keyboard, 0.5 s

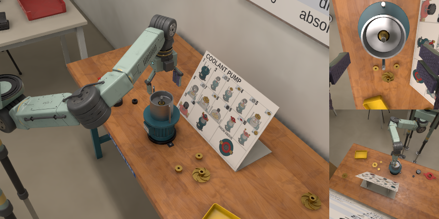R -4 793 979, 0 100 -1, 87 0 50, 103. Base. Camera 1809, 0 68 73, 100 0 0

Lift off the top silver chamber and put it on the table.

> a6 f58 w7
